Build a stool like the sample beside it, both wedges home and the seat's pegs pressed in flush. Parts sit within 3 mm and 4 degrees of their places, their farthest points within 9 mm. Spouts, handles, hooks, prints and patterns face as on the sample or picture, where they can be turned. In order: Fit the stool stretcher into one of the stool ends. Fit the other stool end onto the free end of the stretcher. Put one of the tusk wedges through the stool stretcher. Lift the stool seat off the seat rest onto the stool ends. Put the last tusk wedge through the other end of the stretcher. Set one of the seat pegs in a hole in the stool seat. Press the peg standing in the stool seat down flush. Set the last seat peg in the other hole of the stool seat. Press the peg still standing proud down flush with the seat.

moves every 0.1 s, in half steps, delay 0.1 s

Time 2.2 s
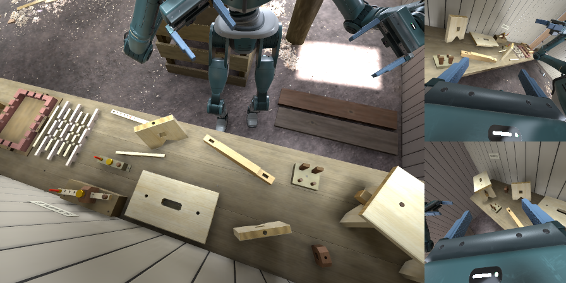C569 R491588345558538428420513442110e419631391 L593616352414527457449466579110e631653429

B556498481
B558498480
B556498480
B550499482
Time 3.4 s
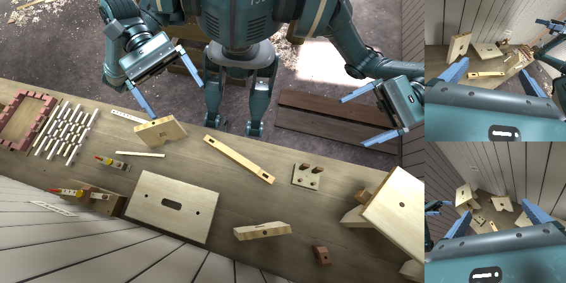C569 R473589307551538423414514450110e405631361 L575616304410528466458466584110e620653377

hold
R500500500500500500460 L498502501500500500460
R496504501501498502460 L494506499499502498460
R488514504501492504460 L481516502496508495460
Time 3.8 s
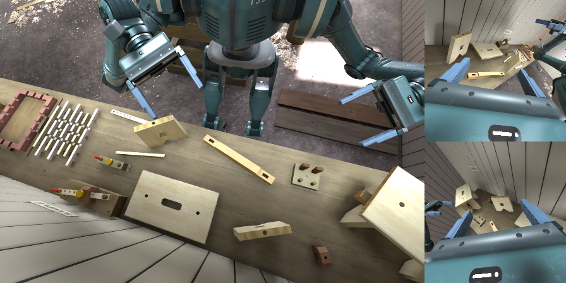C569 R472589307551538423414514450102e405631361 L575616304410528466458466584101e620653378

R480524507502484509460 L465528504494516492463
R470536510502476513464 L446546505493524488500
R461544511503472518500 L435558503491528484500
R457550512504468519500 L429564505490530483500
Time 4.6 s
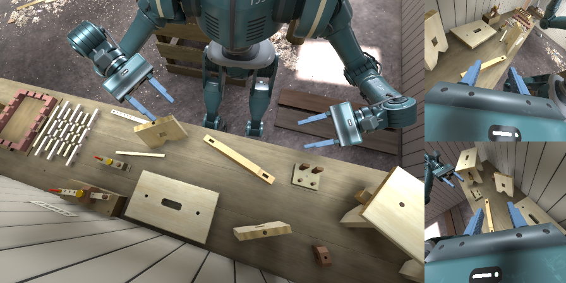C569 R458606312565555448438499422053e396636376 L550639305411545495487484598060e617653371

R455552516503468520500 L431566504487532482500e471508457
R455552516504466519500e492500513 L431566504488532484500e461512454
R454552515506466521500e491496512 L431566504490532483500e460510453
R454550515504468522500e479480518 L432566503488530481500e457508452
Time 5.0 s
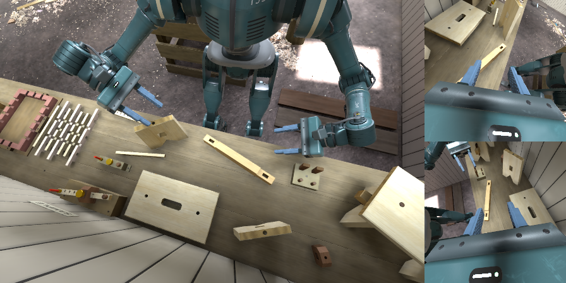C569 R448617315568565466460495409053e393636382 L535653306418556512510493599060e611655361

R452550516503468520500e474472522 L432566503488530481500e450510453
R451550514504468519500e474470522 L432564503488530481500
R451550514504466519500e474462519 L434566502488532481500
R451548514503466520500e475458516 L436566501490532483500
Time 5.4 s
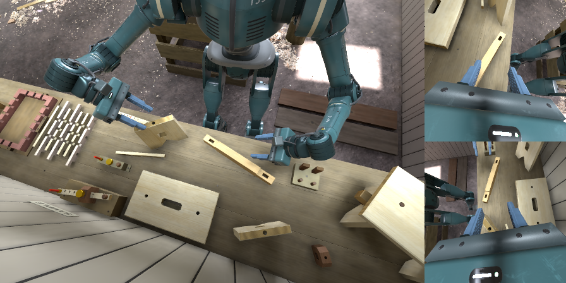C569 R437628319563576485484493402053e388631386 L519668306432569525532498595060e601657351

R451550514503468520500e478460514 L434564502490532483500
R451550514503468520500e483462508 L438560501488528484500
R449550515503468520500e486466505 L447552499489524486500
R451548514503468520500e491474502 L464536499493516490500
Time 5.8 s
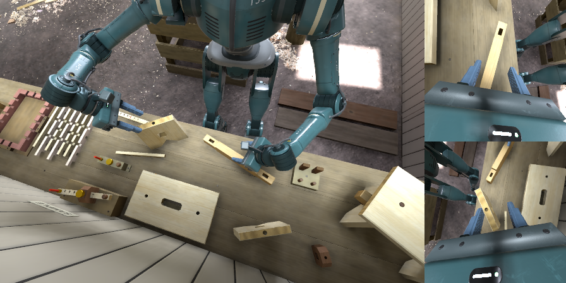C569 R426639322553585501510495401053e384623389 L506681306448579533553500585060e587657342

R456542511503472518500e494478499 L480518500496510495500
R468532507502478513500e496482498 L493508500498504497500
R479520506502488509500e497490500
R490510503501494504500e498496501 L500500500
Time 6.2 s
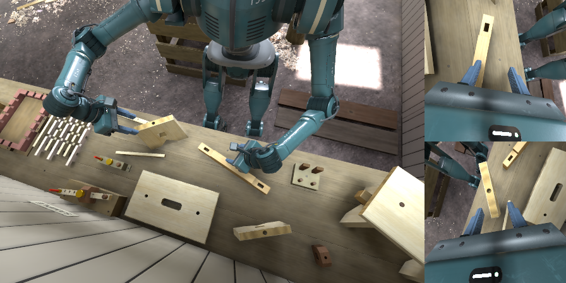C569 R418647324542590512529499404053e382618389 L502685306453582534558500581060e581657339

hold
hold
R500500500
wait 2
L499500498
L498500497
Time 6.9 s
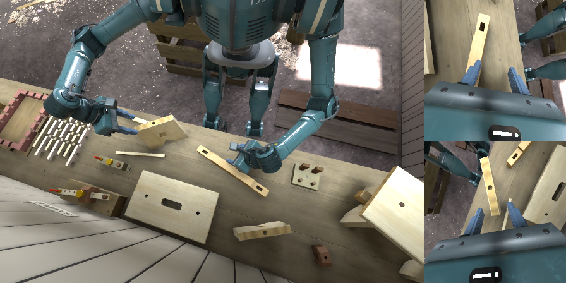C569 R417648324541590513530500405053e382617389 L502685306453582534558500581060e581657339

L492500486
L484500475
L476500461
L473502453
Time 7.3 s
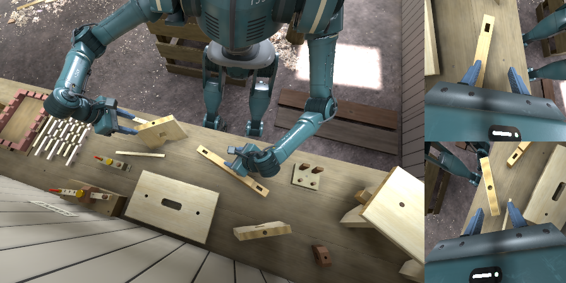C569 R417648324541590513530500405053e382617389 L499685302453582534558500581060e578656337

L477500460
L484500475
L492500486
L495500494
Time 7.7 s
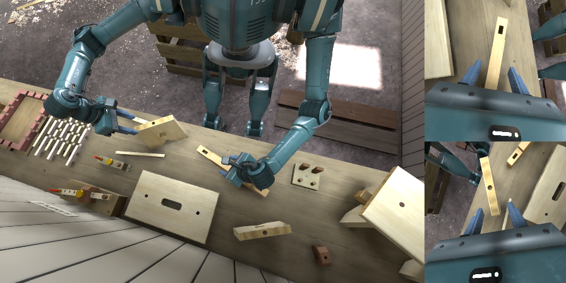C569 R417648324541590513530500405053e382617389 L495685295453581534558499581060e571652332

hold
hold
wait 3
L503500500
hold
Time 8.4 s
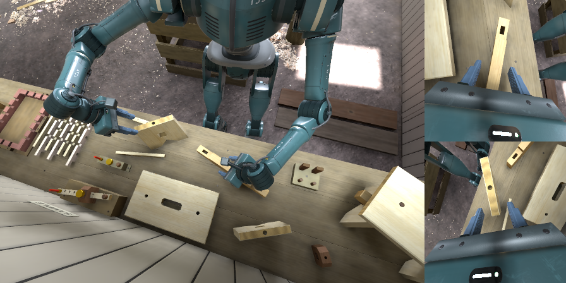C569 R417648324541590513530500405053e382617389 L495685295453582534558500581060e570651331

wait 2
L498502501
R501504502 L498504504
R508512507501500502500 L494514509501498502500
R514524509 L490524513
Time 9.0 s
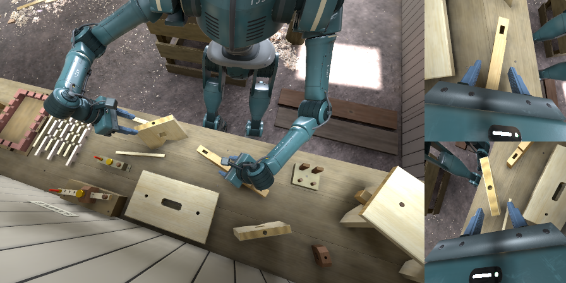C569 R417648325541590513530500405053e382617389 L495686295453582534558500581060e571652332

R521538512 L482536519
R524550512 L476546521
R526554511 L476546521
R523552508 L477542520e483518518
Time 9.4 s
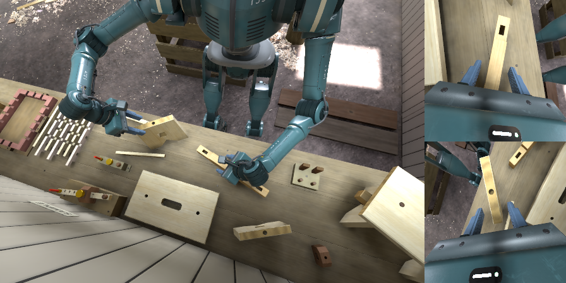C569 R421656327540591513530501405053e382620391 L491693298452581534557500582060e569654334

R516538505 L484528512
R512526503 L490516507
hold
R503504500
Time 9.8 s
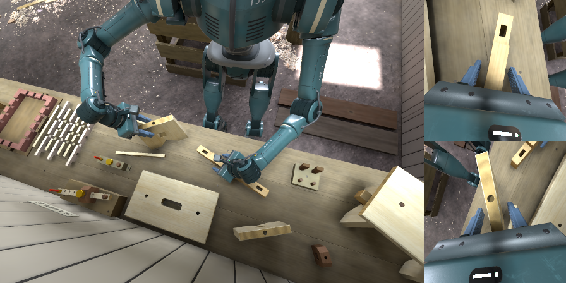C569 R425665328540591513530501405053e382623393 L487700301452581534558500582060e566657337

hold
R500500500500500500460 L500500500500500500460
R500500500500500500460 L500500500500500500460
R500500500500500500460 L500500500500500500460
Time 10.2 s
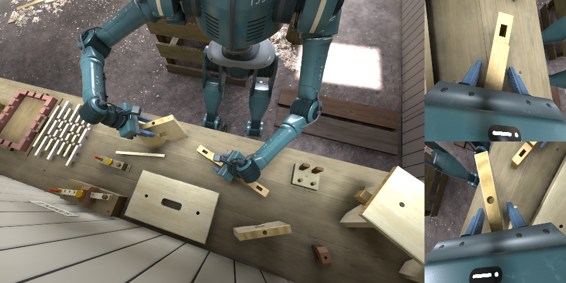C569 R425665328540591513530501405045e383623393 L487700301452581534557500582053e566657337

R500500500500500500460 L499500498500500500460
L499500498500500500461
hold
hold
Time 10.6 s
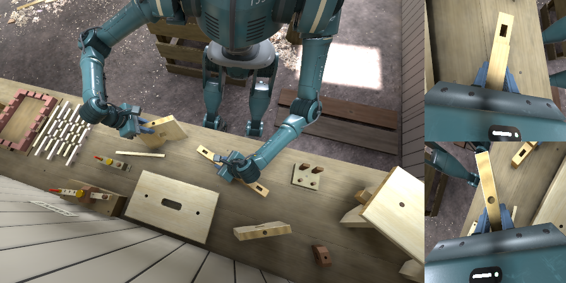C569 R425665328540591513530501405022e383623393 L487700301452581534557500582030e566657337

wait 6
L498498501
hold
hold
hold
L500496500
R502498499500502500500 L500492503
R505494496500510500500 L498474511
R511490494500518500500 L498456521499498498500
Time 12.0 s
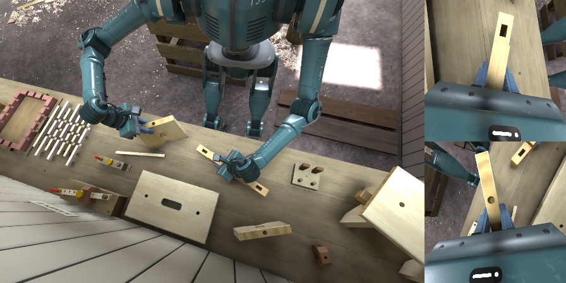C569 R426665328540591513529501404022e383623393 L487699302452581534558500582030e566657337

R515486494500528500500 L502440529499494498500
R520482490500534500500 L505440536500486500500
R520480487500538500500 L509454536500478500500e532520529
R520482487500538500500 L514472535500470500500
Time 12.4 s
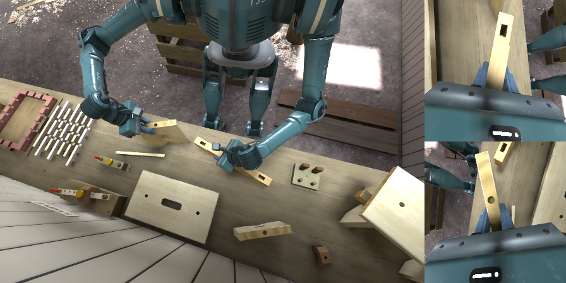C569 R429662326541591504507501400022e382622394 L487687309450581530551500586030e571658338

R520486487499538498500 L518484531500464500500
R520492487500538497500 L520488530500462500500
R520494487502538499500 L517488530500462500500
R519496488500540500500 L514488529500462500500
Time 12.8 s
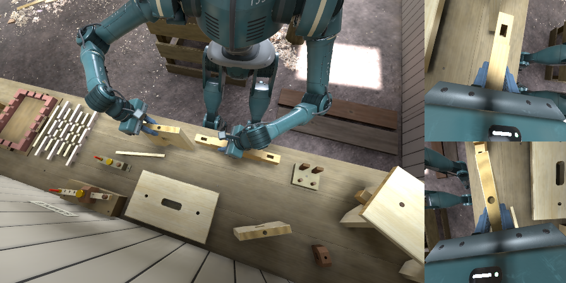C569 R434660323541591492478501402022e381622396 L491684315444581515526500597030e579663347

R519498488500540500500 L502490523500462500500
R519498488500538500500 L490490517500462500500
R520498487499538498500 L474490512502462499500e472520529
R519500488500538497500 L464490509502462499500e458520527
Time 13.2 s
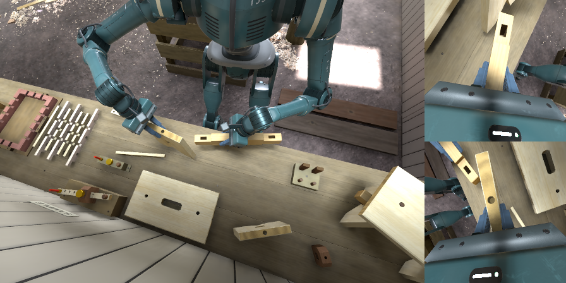C569 R438660320536591480451500413022e381622396 L491681320441581498497500600030e583667355

R517500490502538499500 L460490507499464498500e451518521
R519498488500540500500 L462490503499466498500
R519498488500540500500 L471492504500472500500
R519500488499538498500 L481494504500480500500
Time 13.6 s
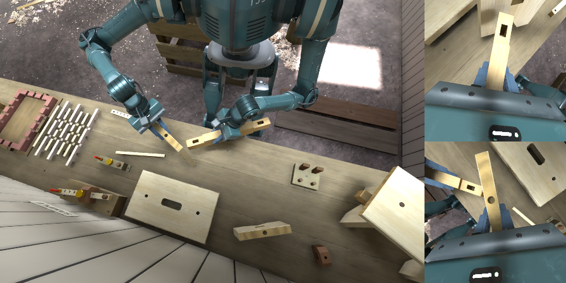C569 R442660318529591470427500431022e382624394 L483680321444581483470500595030e573671360

R517504490499538498500 L490496503500490500500
R517508490500538500500
R516512491502532499500
R512514493502526499500 L500500500502500499500
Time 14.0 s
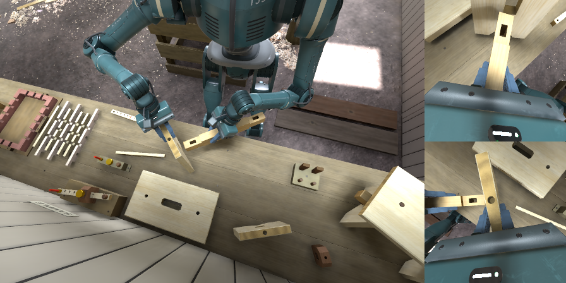C569 R446661316519591463411500454022e385627390 L481679321445581479464500593030e569672362

R506518498500518500500
R504520499 L500498500
R502516499499502498500
R500512500
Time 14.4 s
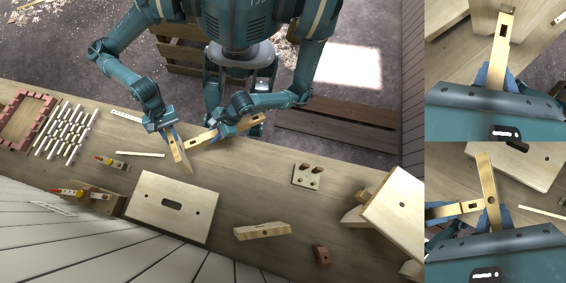C569 R447665315515591461407500464022e387630388 L480679321446581479464500593030e569672362

hold
R498512501
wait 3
R498514501
L499498498
R498516501 L493498498499498498500
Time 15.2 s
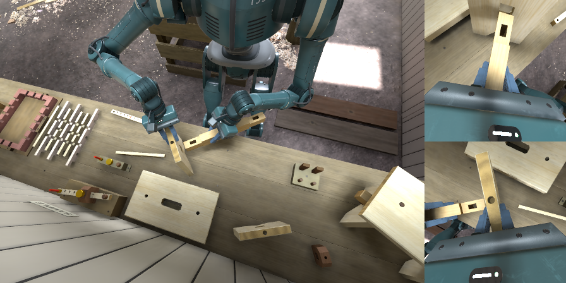C569 R447665315515591461407500464022e387630389 L481679321446581479464500593030e569672362

L488498497
R498518501 L481500494
L478500491e487492480
L477500490e490488473
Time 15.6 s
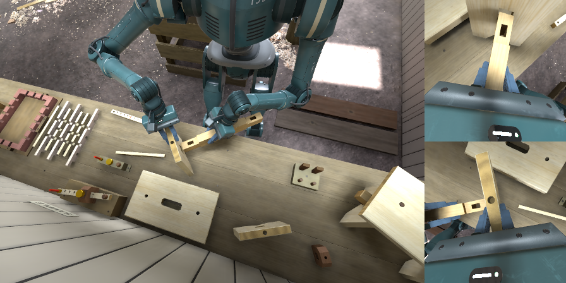C569 R447665315515591461407500464022e387630389 L478679321446581478463500593030e567672361

L479500488e491490474
L480498493500500500500e488494484
L484498495e488496491
hold
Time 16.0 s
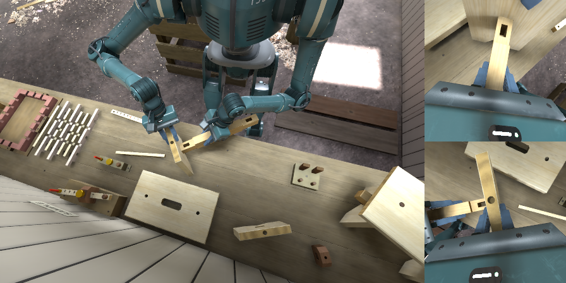C569 R447665315515591461407500464022e387630389 L474679319447582478462501593030e565670356

hold
hold
L496498498e501496492
L492498496e504492485
L482498493e499488476
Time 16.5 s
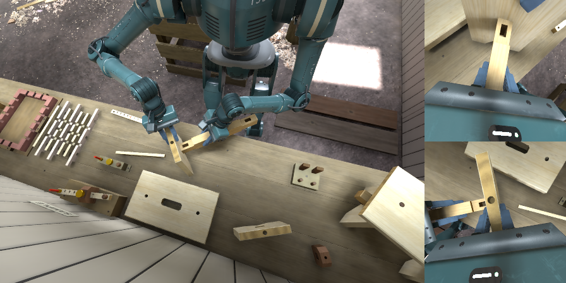C569 R447665315515591461407500464022e387630389 L473679319447582478462501593030e564669355

L472500489e485488476
L461500484e472490479
L454500482e467484472
L454500482e472478466
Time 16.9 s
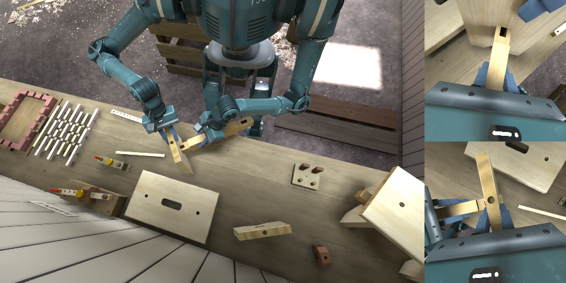C569 R447665314515591460406500465022e387630389 L468679317446582478463500593030e562667351

L460500483e474480475
L469500488e479490488
L478498491
L488498494
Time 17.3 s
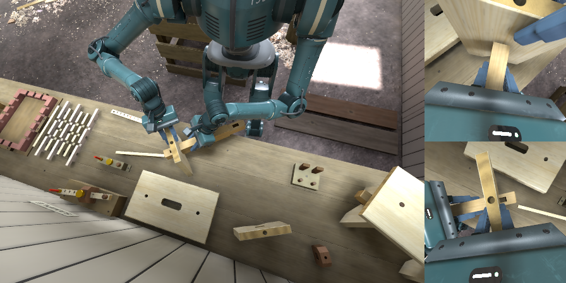C569 R447665314515591460406500465022e387630389 L460679314446582478463500593030e556663346

L489498496
hold
hold
R505514504 L493498498
R504510502 L497498500
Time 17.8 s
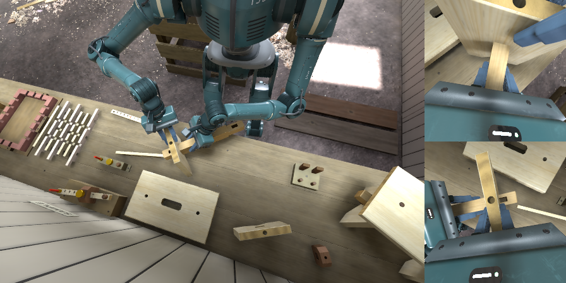C569 R446665314515591460406500465022e387630389 L460679313446581478463500593030e556663345

R501508502 L500496503500500500500
R500504500 L500498503500500500526
L500498503
hold
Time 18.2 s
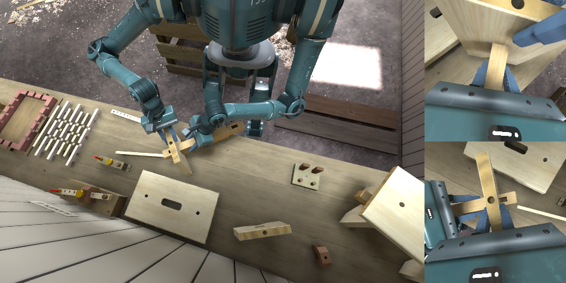C569 R446665314515590460407500464022e387630389 L460679314446581478463500593038e556663346

L503502500
hold
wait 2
L502498499
L502490499
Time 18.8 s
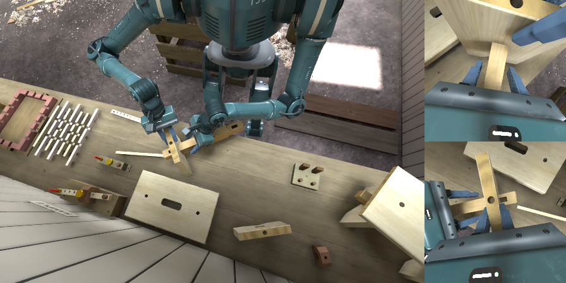C569 R446665314515590460407500464022e387630389 L460679314446581478463500593056e556663346

L500470497
L502448496
L505428494500502500500
L512416486502502499500e491464457
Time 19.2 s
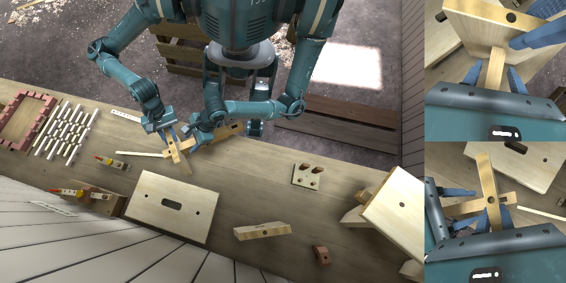C569 R446665314515590460407500464022e387630389 L460673313446581478463500593056e555661343

L527428472500502497500e509456446
L544448455502504496496
L560468440502506496500
L570482430502506496500
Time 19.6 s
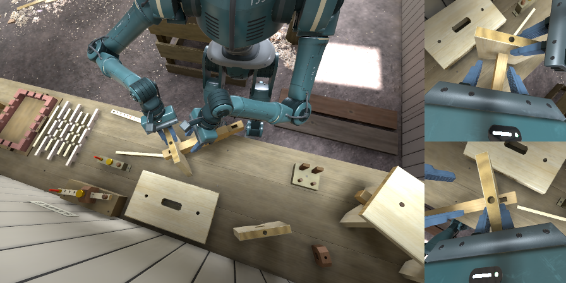C569 R446665314515590460407500464022e387630389 L466657308447582480465500594052e557653334

L574490425501506494500
L577490423502506493500
L575492424502506493500e542478483
L575492424501506494500e538478487
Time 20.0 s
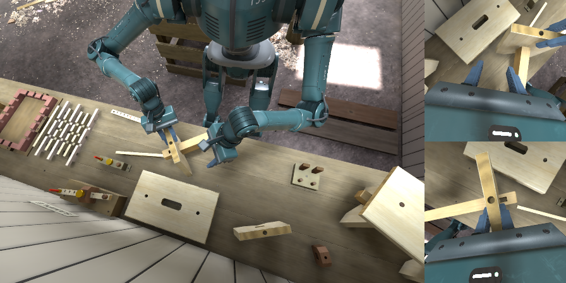C569 R446665314515590460407500464022e387630389 L482654292449585483469500595052e568648328

L575492424501506494500
L577490423501506494500
L578490424501504494500
L575490427501504494500
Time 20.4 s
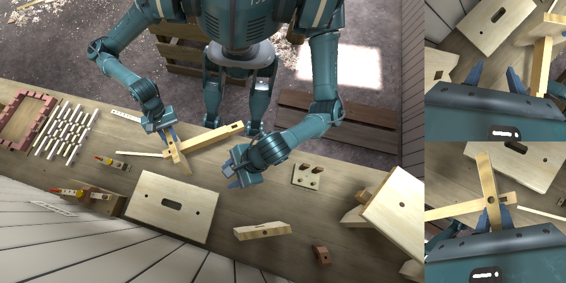C569 R446665314515590460407500464022e387630389 L499652276452587486474501597052e576642325

L575490424501506494500
L575492424502506493500e508462481
L577492423502506493500
L575492424501506494500
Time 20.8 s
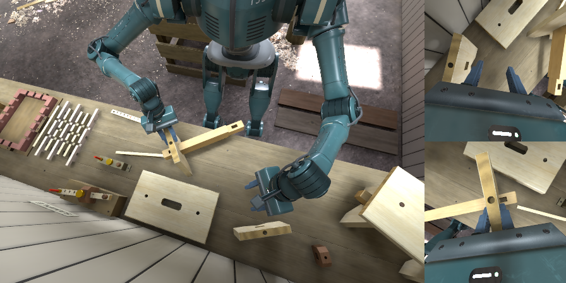C569 R446665314515590460407500464022e387630389 L515649260455589490478500598052e580634320

L573494428501506494500
L567496435501504494500
L547496453500502497500
L529498468500502497500
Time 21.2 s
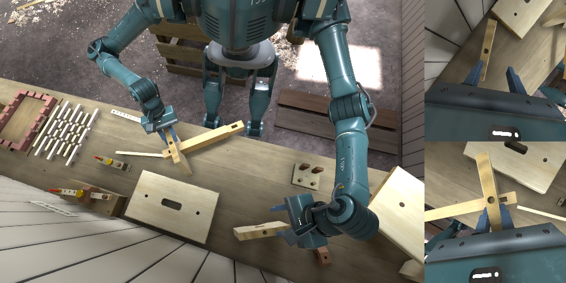C569 R446665314515590460407500464022e387630389 L531648245458590493482499598052e579622316

L514500485
L505500494
hold
hold
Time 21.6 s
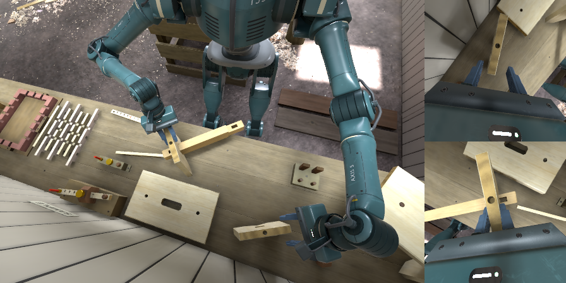C569 R446665314515590460407500464022e387630389 L535647241459591494484499599052e578618314

hold
L499504498
L496506498
L492514496
L486526495500502500500
